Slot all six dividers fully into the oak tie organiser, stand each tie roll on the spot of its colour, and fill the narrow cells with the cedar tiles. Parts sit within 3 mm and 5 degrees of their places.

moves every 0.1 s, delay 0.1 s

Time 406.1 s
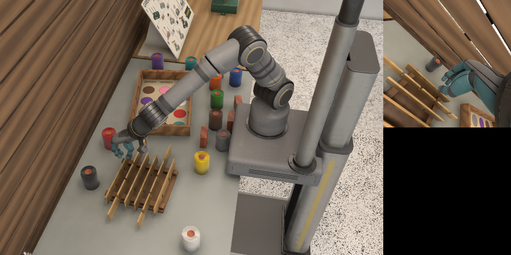C545 R446731450500600500404500527012t513527604i518552606m503552605e535647474

hold
hold
hold
hold
R500510501
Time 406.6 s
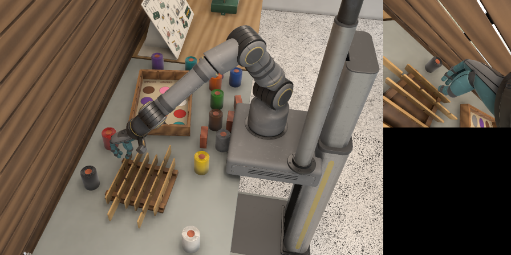C545 R445731450500600500404500527012t513527604i518552606m503552605e534647474

R501521502
R502534502
R502540502
R502538502
R501531502
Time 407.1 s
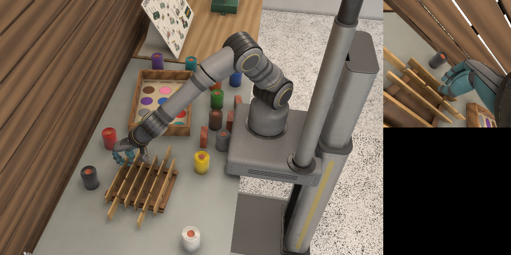C545 R446742450500600500404500527012t513527604i518552606m503552605e532650471

R500518501
hold
hold
hold
R501508501
R501516501
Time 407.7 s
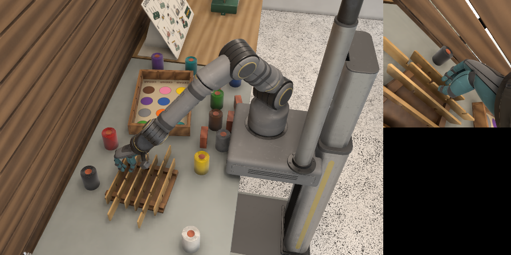C545 R446748451500600500404500527012t513527604i518552606m503552605e530653467

R501521501
R500518500
R500511500
hold
hold
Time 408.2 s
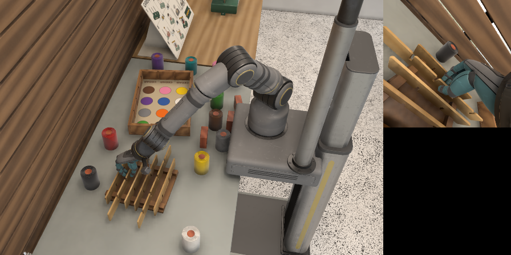C545 R446755451500600500404500527012t513527604i518552606m503552605e528656464

hold
hold
Rt500506500i500494500m500494500
hold
hold
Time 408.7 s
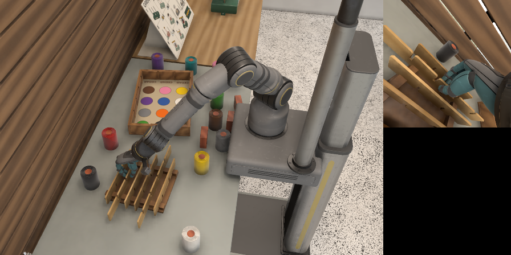C545 R446755451500600500404500527008t513529604i518550606m503549606e528656464

hold
Rt500503500i500498499m500498499
Rt500505500i500497499m500497499
Rt500506499i500496498m500496498
Rt500508498i500495498m500495498
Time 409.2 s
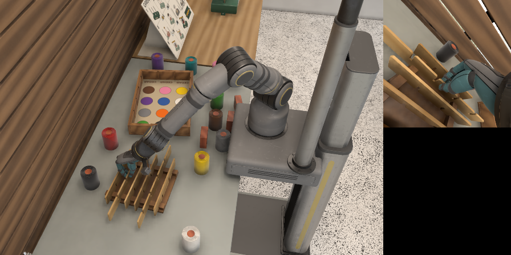C545 R446755451500600500404500527002t513532605i518546605m503546605e528656464

Rt500508497
Rt499507497i500495499
hold
hold
R500489501
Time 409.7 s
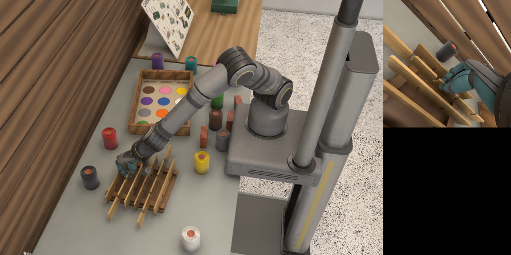C545 R446755451500600500404500527001t512531605i518545606m503545605e528656464

R500478501
R500468502
R500467504
R500471515500499500500
R498476530500498500500
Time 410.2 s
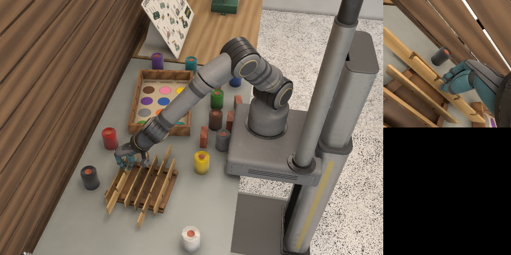C545 R446745451500600500404500527001t512531605i518545606m503545605e530652468

R491482550500497500500
R482486564500496500500
R473489573500495500500
R470491576500495500500
R473493578500495500500
